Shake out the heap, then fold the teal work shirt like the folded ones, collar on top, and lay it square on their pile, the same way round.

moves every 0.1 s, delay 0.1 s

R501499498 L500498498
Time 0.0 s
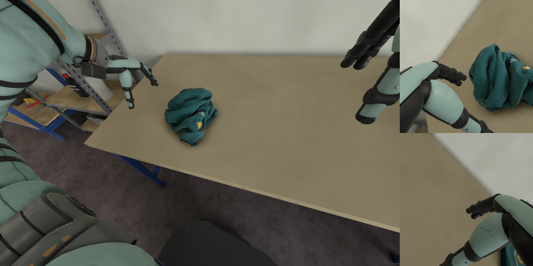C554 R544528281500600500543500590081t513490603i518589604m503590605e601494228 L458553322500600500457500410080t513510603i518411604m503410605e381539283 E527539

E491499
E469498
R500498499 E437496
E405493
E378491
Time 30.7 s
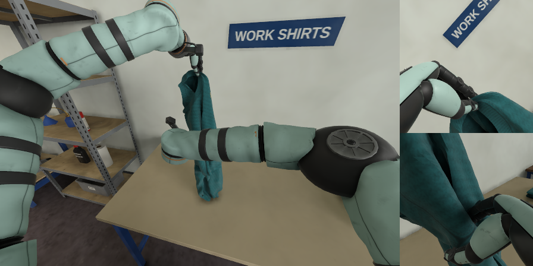C530 R497574360472558576594500535050t513508605i518571605m503570605e549533282 L501514376519587546468550419001t511467604i519457606m503452604e425514302 E522528

Re500508502
hold
R501498498
hold
hold
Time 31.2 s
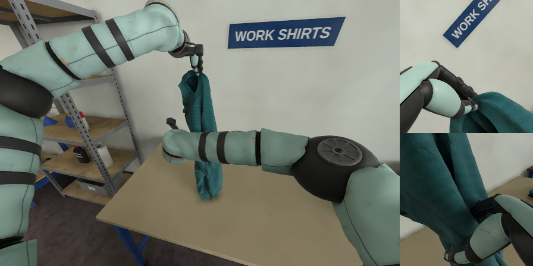C530 R497575363471557577594500535050t513508605i518571605m503570605e549537283 L501514376519587546468550419001t511467604i519457606m503452604e425514302 E522528

hold
R501498498
R501497497
hold
hold
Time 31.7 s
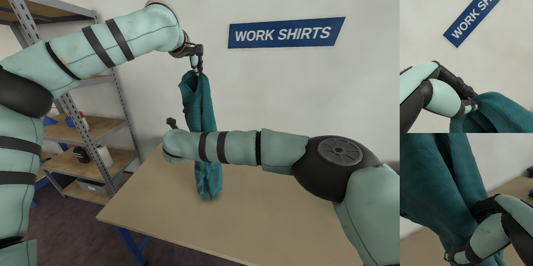C530 R497575362471557577594500535050t513508605i518571605m503570605e549536283 L501514376519587546468550419001t511467604i519457606m503452604e425514302 E522528

hold
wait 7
Rt500502500i500498500m500498500
Rt500505500i500495500m500495500
Ri500495500
Rt500505500i500495500m500495500
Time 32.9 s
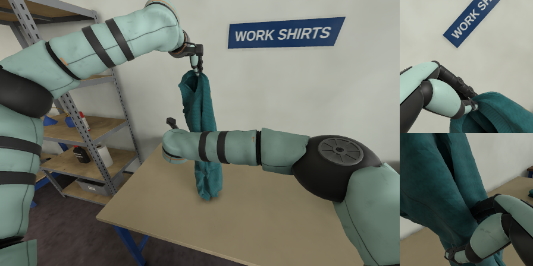C530 R497574362471557577594500535044t513511605i518568605m504568605e549536283 L501514376519587546468550419001t511467604i519457606m503452604e425514302 E522528

Rt500504500i500495500m500495500
Rt500504500i500495500m500495500
Rt500504500i500495500m500495500
Rt500504500i500495500m500495500
Rt500505500i500495500m500495500
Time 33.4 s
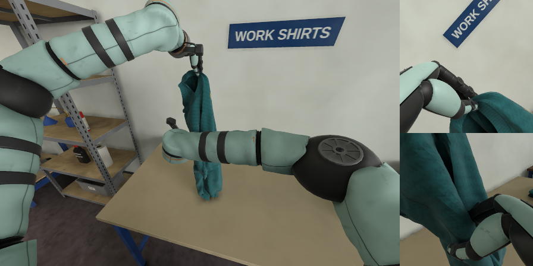C530 R497574362471557577594500535031t513517605i518561605m504560605e549536283 L501514376519587546468550419001t511467604i519457606m503451604e425514302 E522528

Rt500505500i500495500m500495500
Rt500505500i500495500m500495500
Rt500505500i500495500m500495500
Rt500505500i500495500m500495500
Rt500506500i500495500m500495500
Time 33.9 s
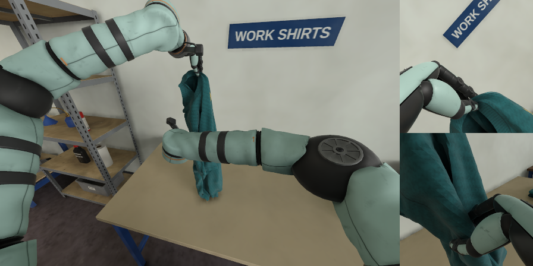C530 R497574362471557577594500535017t513523605i518553605m504553605e549536283 L501514376519587546468550419001t511467604i519457606m503451604e425514302 E522528

Rt499506500i500495500m500495500
Rt499506500i500494500m500495500
Rt500506500i500494500m500495500
Rt500506500i500494500m500495500
Rt500506500i500494499m500495500
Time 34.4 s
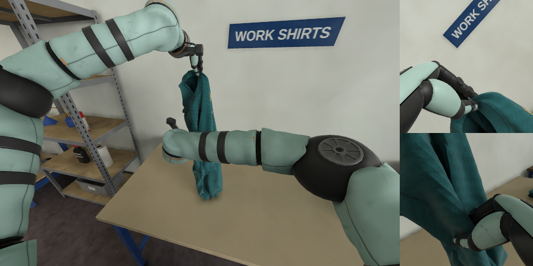C530 R497574362471557577594500535002t513532605i518546606m504546605e549536283 L501514376519587546468550419001t511467604i519457606m503451604e425514302 E522528

Rt500507499i500493498m500494499 Li496526485
Rt500508499m500493499
Rt501517494i499490496m500494497
Rt503530486i497482491m501490493
Rt505543476i496473484m502484490
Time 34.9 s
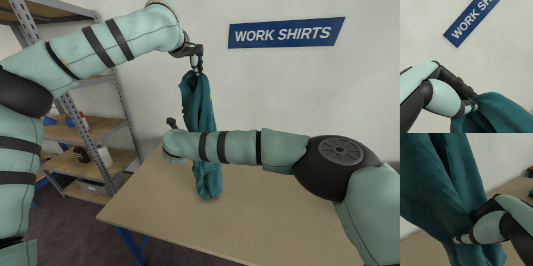C530 R497574362471557577594500535000t513532606i519543606m503543607e549536283 L501514376519587546468550419001t511467604i518457606m503451604e425514302 E522528

Ri495473485m502485492
hold
hold
hold
hold
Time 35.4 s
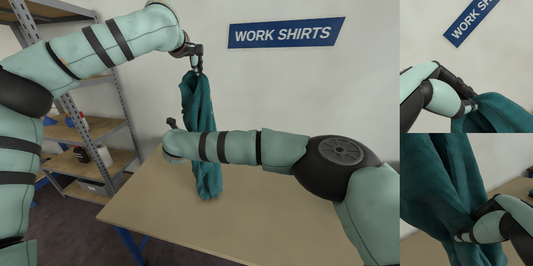C530 R497574362471557577594500535000t513534606i519543606m503539605e549536283 L501514376519587546468550419001t511467604i518457606m503451604e425514302 E522528

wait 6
R506495496499498499500e504492499
R513491494498497497500e510483497
R521487492496496494500e516476494
R526485490494494492500e519470491
R529483489493493491500e522469488
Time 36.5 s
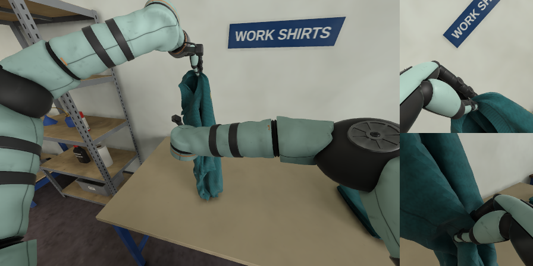C530 R503571360471563572591495540000t513534606i519543606m503539605e554529281 L501514376520587546468550419001t511467604i518457606m503451604e425514302 E522528

R530481489492493490500
R529481490491493490500
R527481491491492490500
R524482492492492490500
R522482493493491490500
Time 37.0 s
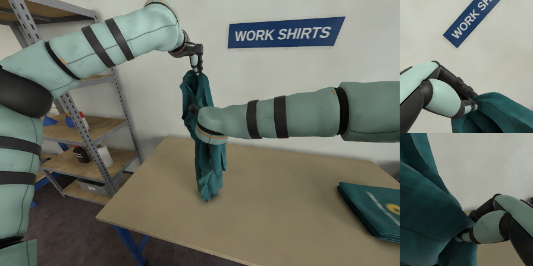C530 R518562355475577558583486555000t513535606i519543606m503539605e567515274 L501514376519587546468550419000t511467604i518457606m503452604e425514302 E522528

R521483494495489492500t505540477
R520483495497488494500
R519484495499487494500m502489493
R518485496499486494500
R516485497498486494500
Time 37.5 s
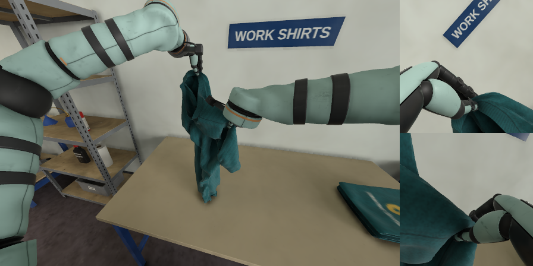C530 R529554353475584547566479572000t513535606i519543606m503539605e580510268 L501514376520587546468550419000t511467604i518457606m503451604e425514302 E522528

R516485497498486494500
R515485497499486495500
R515485498499487495500
R514484498499487494500
R513483498499486494500
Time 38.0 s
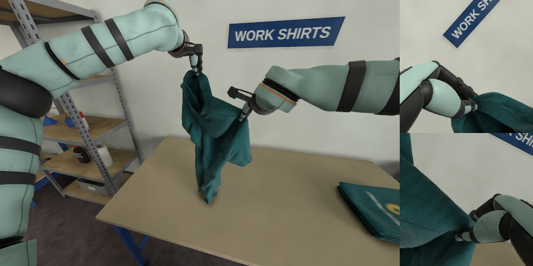C530 R537547352474589538542475587000t514536606i519544606m503539605e591510262 L501514376519587546468550419000t511467604i518457606m503452604e425514302 E522528

R513482499498486494500
R512482499498486495500
R511480499499486495500
R511479500500487494500
R510476499504491492500
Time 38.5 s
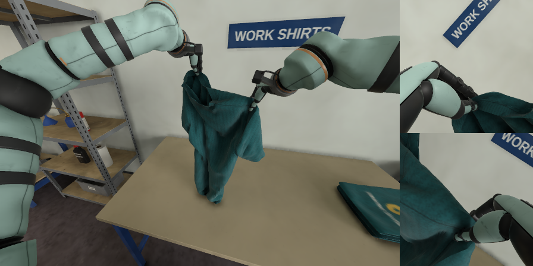C530 R544537352475592529515474596000t513536606i519544606m503539605e597510259 L501514376519587546468550419000t511467604i518457606m503452604e425514302 E522528

R509474498508496490500
R508470498510498489500
R507468499511498490500
R507468499510498491500
R506471499509499491500
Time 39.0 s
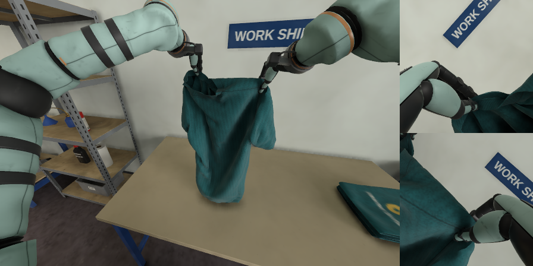C530 R549522353489590542501458591000t513536606i519544606m503539605e597506255 L501514376520587546469550419000t511467604i518457606m503452604e425514302 E522528

R505477500507499493500
R503482500505499496500
R502490499503500498500
hold
hold
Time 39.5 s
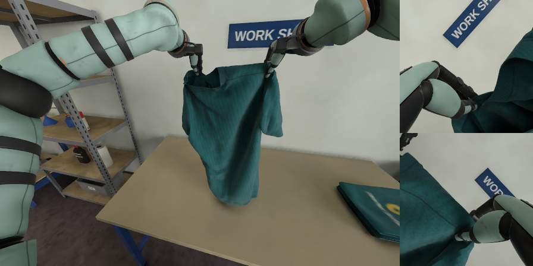C530 R551513354497587550496450586000t513536606i519543606m503539605e596503252 L501514376519587546468550419001t511467604i518457606m503451604e425514302 E522528

hold
hold
R500498498
hold
hold
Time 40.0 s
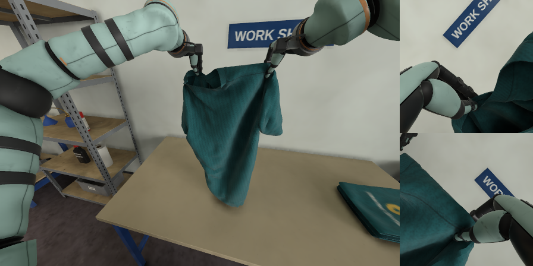C530 R551513354497587550496450586000t513536606i519543606m503539605e596503252 L501514376519587546468550419000t511467604i518457606m503451604e425514302 E522528

hold
hold
hold
hold
hold
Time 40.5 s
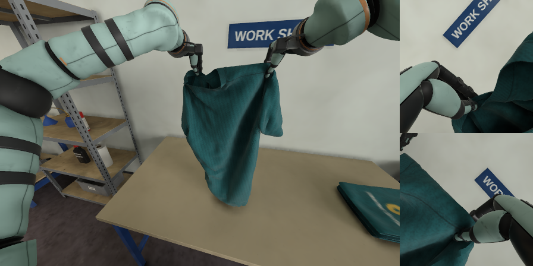C530 R551513354497587550496450586000t513536606i519543606m503539605e596503252 L501514376519587546468550419000t511467604i518457606m503451604e425514302 E522528

hold
hold
hold
hold
hold
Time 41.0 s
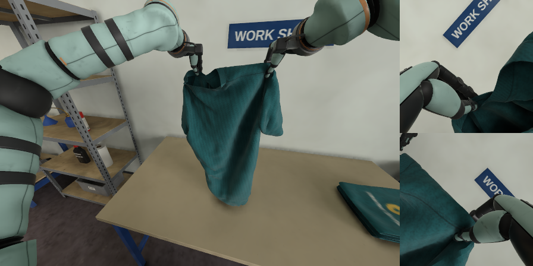C530 R551513354497587550496450586000t513536606i519543606m503539605e596503252 L501514376519587546469550419000t511467604i518457606m503451604e425514302 E522528

hold
hold
hold
hold
hold
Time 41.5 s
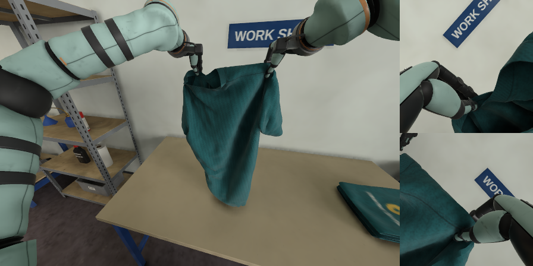C530 R551513354497587550496450586000t513536606i519543606m503539605e596503252 L501514376519587546468550419000t511467604i518457606m503451604e425514302 E522528

hold
hold
hold
hold
hold
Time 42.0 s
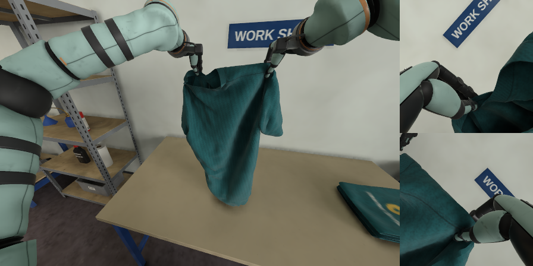C530 R551513354497587550496450586000t513536606i519543606m503539605e596503252 L501514376519587546468550419000t511467604i518457606m503451604e425514302 E522528

hold
hold
hold
hold
hold
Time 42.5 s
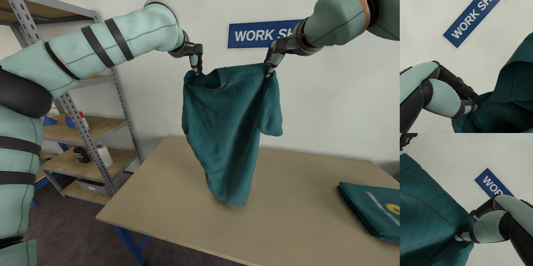C530 R551513354497587550496450586000t513536606i519543606m503539605e596503252 L501514376519587546468550419000t511467604i518457606m503451604e425514302 E522528

hold
hold
R501497498500499500500 L501505498500502500500
R501495497501499500500 L502513497499504501500e496501499
R501494497501499500500 L504520496498507502500e494499497
R502493497501498499500 L505526495498509502500e493500497
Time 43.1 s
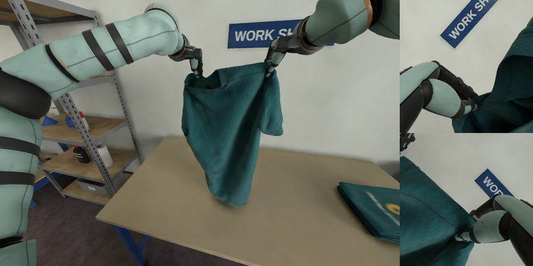C530 R551513354496586550495449586000t513536606i519543606m503539605e596503252 L501517376520587545466549420000t511467604i518457606m503451604e423515302 E522528

R502491498502497499500 L508531493497511502500e494503499
R502490498502497500500 L510533492496512502500e496504501
R502489498502498501500 L512531492495511500500e499504503
R502489497502498501500 L513528491493510498500e502503504
R501490497503498500500 L515525490491508496500e505502504
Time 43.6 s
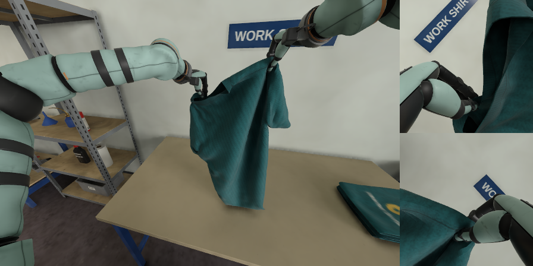C530 R551508353495585553491447584000t513536606i519543606m503539605e597503252 L506534373526590535449544426001t511467604i518457606m503452604e421516302 E522528

R501490497503498500500 L517522488489506494500
R501491497502498500500 L517518488489505494500
R500492498502498500500 L516514489491504494500
R500493498502499501500 L514509490493503495500
R500494498 L511505492495502497500
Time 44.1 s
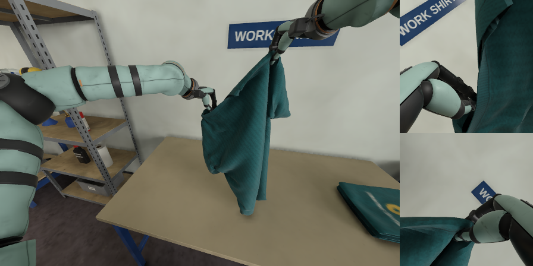C530 R551504353493583556488444582000t513536606i519543606m503539605e598504251 L515546367538591515445535425000t511467604i518457606m503452604e423518304 E522528

R500496498501499500500 L506501495
hold
L500499498500501500500
hold
hold
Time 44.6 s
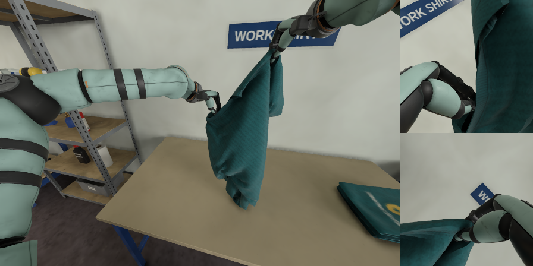C530 R551503353492582557488443581000t513536606i519543606m503539605e598504251 L518548365541591510444533424000t511467604i518457606m503452604e424518305 E522528

hold
hold
L500499498t506467481i496525486
Lt504481491i498512494m500500499
Lt502507500i500489500m500487501
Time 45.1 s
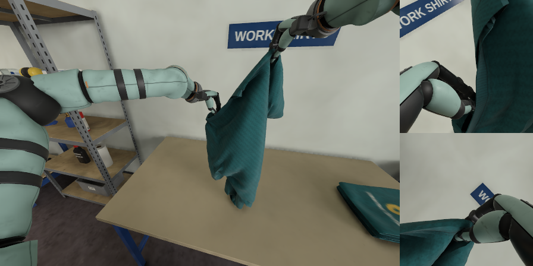C530 R551503353492582557488443581000t513536606i519543606m503539605e598504251 L518548365541591510444533424001t511467604i518457606m503452604e424518305 E522528

Lt502524501i500477501m500479502
Lt503528501i502474500m500480502
Lt501522500i501479498
Lt500509499i500491498
Lm500499500
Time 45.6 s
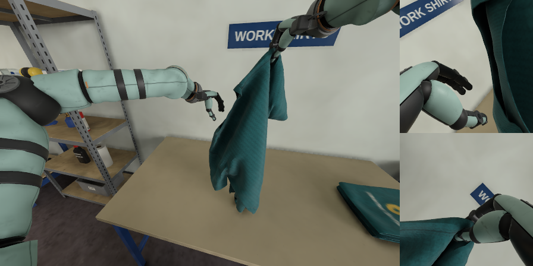C530 R551503353492582557488443581000t513536606i519543606m503539605e598504251 L518548366541591510444533424047t513490605i518432606m503430606e424519305 E522528

hold
hold
hold
hold
hold
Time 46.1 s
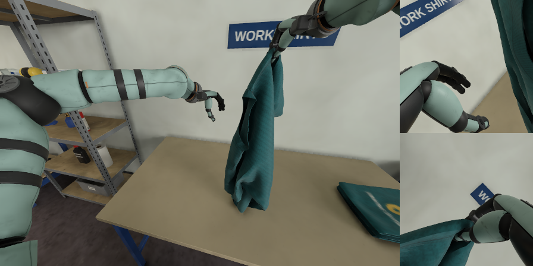C530 R551503353492582557488443581000t513536606i519543606m503539605e598504251 L518548365541591510444533424051t513493604i518429605m503429606e424519305 E522528

hold
hold
hold
hold
hold
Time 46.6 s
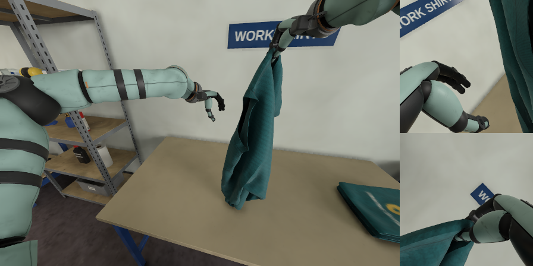C530 R551503353492582557488443581000t513536606i519543606m503539605e598504251 L518548365541591510444533424051t513493604i518429605m503429606e424519305 E522528

L493499499499500499500e497498497
L486500500498500498500e491498495
L478500500498500497500e484502495
L471501500497500496500e479504493
L465502501496500496500e476506491
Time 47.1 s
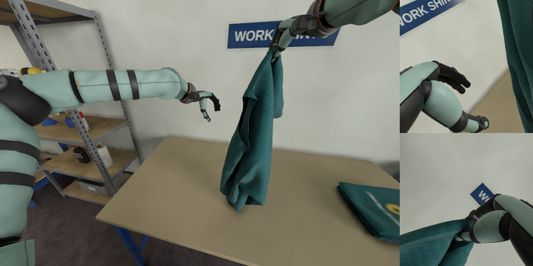C530 R551503353492582557488443581000t513536606i519543606m503539605e598504251 L512549366543590508445533424051t513493604i518429605m503429606e419518303 E522528

L463502502495500496500e475509491
L465502501495500496500e477509491
L470502501496500496500e481509492
L477500500497500497500
L484500499498500498500
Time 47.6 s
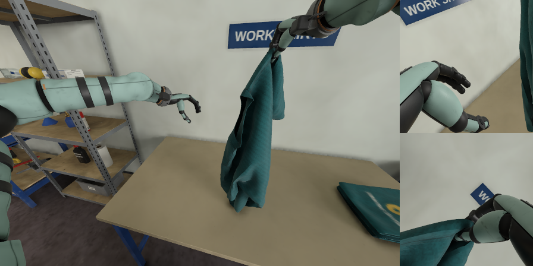C530 R551503353492582557488443581000t513536606i519543606m503539605e598504251 L494550367551586501448532421051t513493604i518429605m503429606e407522298 E522528

L492499499
hold
hold
hold
hold
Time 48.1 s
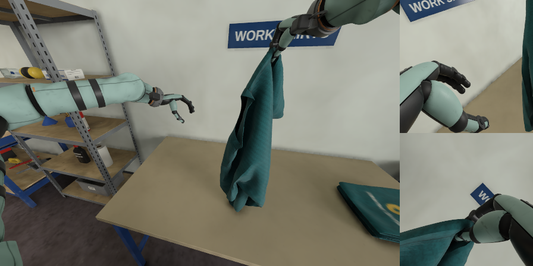C530 R551503353492582557488443581000t513536606i519543606m503539605e598504251 L489551368553585499448531420051t513493604i518429605m503429606e404524296 E522528

hold
hold
hold
hold
hold
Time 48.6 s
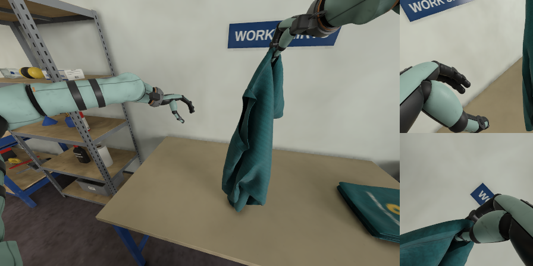C530 R551503353492582557488443581000t513536606i519543606m503539605e598504251 L489551368552585499448531420051t513493604i518429605m503429606e404524296 E522528

hold
hold
hold
hold
hold
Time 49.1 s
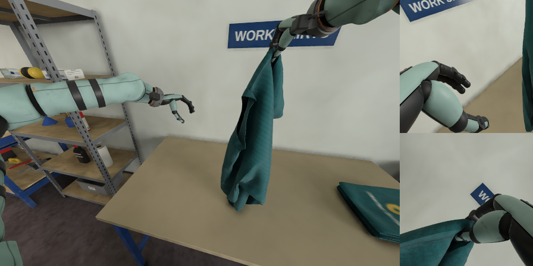C530 R551503353492582557488443581000t513536606i519543606m503539605e598504251 L489551368552585499448531420051t513493604i518429605m503429606e403524296 E522528

hold
hold
hold
hold
hold
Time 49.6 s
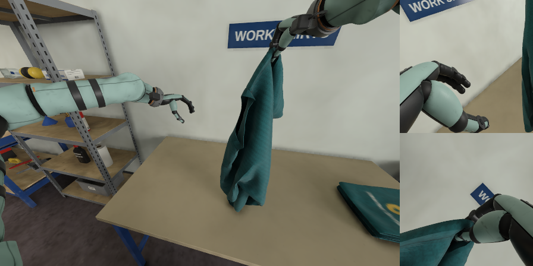C530 R551503353492582557488443581000t513536606i519543606m503539605e598504251 L489551368552585499448531420051t513493604i518429605m503429606e404524296 E522528

hold
hold
hold
hold
hold
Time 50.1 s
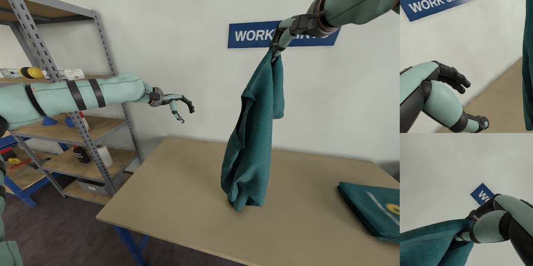C530 R551503353492582557488443581000t513536606i519543606m503539605e598504251 L489551368552585499448531420051t513493604i518429605m503429606e404524296 E522528

hold
hold
hold
hold
hold
hold
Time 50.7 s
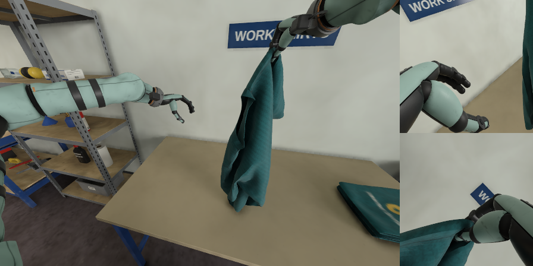C530 R551503353492582557488443581000t513536606i519543606m503539605e598504251 L489551368552585499448531420051t513493604i518429605m503429606e404524296 E522528

hold
hold
hold
hold
hold
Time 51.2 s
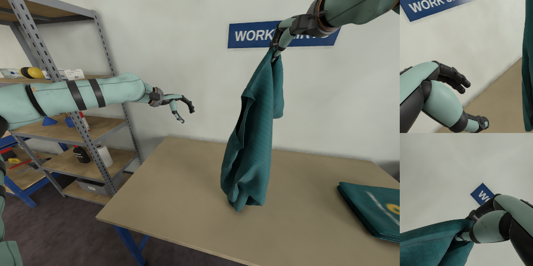C530 R551503353492582557488443581000t513536606i519543606m503539605e598504251 L489551368552585499448531420051t513493604i518429605m503429606e404524296 E522528

hold
hold
hold
hold
hold
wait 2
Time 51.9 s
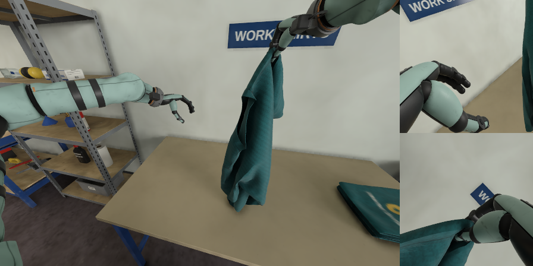C530 R551503353492582557488443581000t513536606i519543606m503539605e598504251 L489551368552585499448531420051t513493604i518429605m503429606e404524296 E522528

hold
hold
hold
hold
hold
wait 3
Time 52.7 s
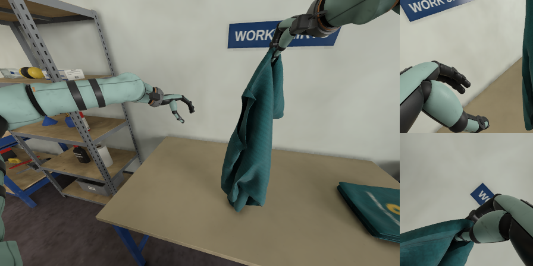C530 R551503353492582557488443581000t513536606i519543606m503539605e598504251 L489551368552585499448531420051t513493604i518429605m503429606e404524296 E522528

hold
hold
hold
hold
hold
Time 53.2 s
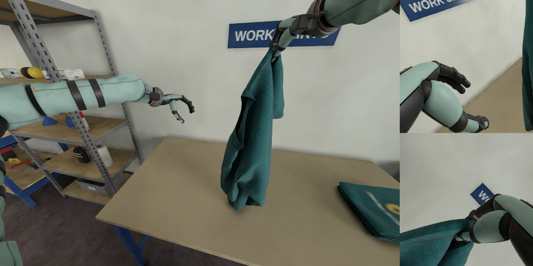C530 R551503353492582557488443581000t513536606i519543606m503539605e598504251 L489551368552585499448531420051t513493604i518429605m503429606e404524296 E522528

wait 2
L499498498
L495498498502500502500
L489498498504500504500e496497495
L483497498506501505500e494496493
L477497499507502507500e491498490
L472498499508502509500e489502490
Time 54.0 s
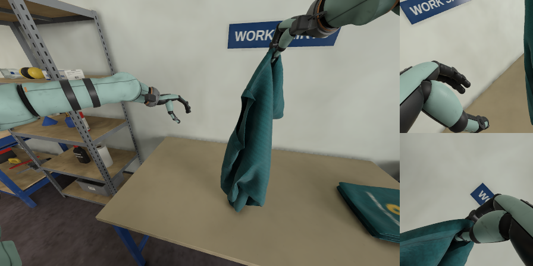C530 R551503353492582557488443581000t513536606i519543606m503539605e598504251 L484551368548588504446533422051t513493604i518429605m503429606e401524294 E522528

L467500498509502510500e486504488
L464502497510503511500e484504485
L462505496510504512500e484507486
L462509495509505512500e483512487
L464514494509507512500e482517488
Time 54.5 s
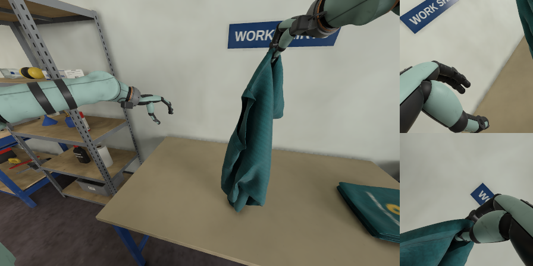C530 R551503353492582557488443581000t513536606i519543606m503539605e598504251 L465553368532593518436535432051t513493604i518429605m503429606e393526286 E522528

L468519492509510512500e483522491
L475525491508513512500e485526495
L485530491508516512500e488531500
L499533490508520511500e492534506
L512537488509524511500e497536512
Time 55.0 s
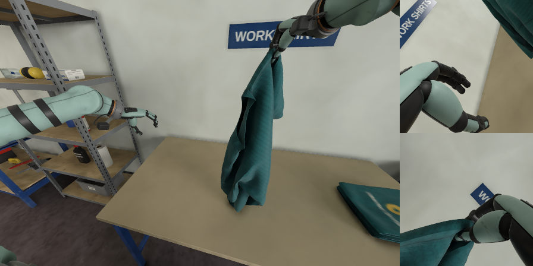C530 R552503354492582557488443581000t513536606i519543606m503539605e599504252 L449566365516594529416529453051t513493604i518429605m503429606e384541283 E522528

L526536487510528511500e504536520
L540535484511533511500e511536528
L553532481513538511500e519533534
L561529477515542512500e526528538
L565527471517545514500e535520542
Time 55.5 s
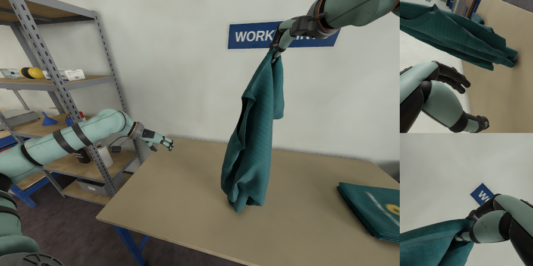C530 R552503354492582557488443581000t513536606i519543606m503539605e599504251 L466586358516590540402512513051t513493604i518429605m503429606e387560295 E522528

L566523466520548516500e542510543
L562521463523551518500e548503542
L555518462525553520500e552494539
L547514463527553522500e555484535
L538510467529552523500e558475529
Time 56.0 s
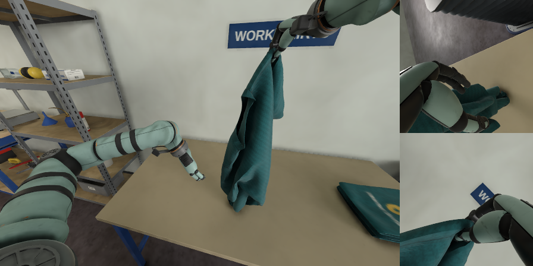C530 R551503353492582557488443581000t513536606i519543606m503539605e598504251 L501600341532579552456464582051t513493604i518429605m503429606e410564317 E522528

L530507472529551524500e556469522
L522503478529549525500e554465515
L514499485528546526500e551460508
L508496491528541527500e548459501
L504491497527537527500e545460495
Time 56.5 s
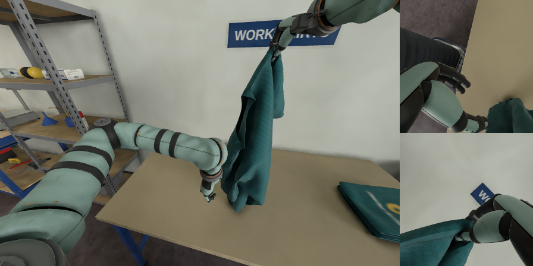C530 R551503353492582557488443581000t513536606i519543606m503539605e598504251 L516603328550569553555428542051t513493604i518429605m503429606e440546328 E522528

L502489501525533527500e540462491
L500487505523528526500e535465488
L498485506522523524500e531469486
L497484507519519521500e525473485
L497484507516515518500e519478486
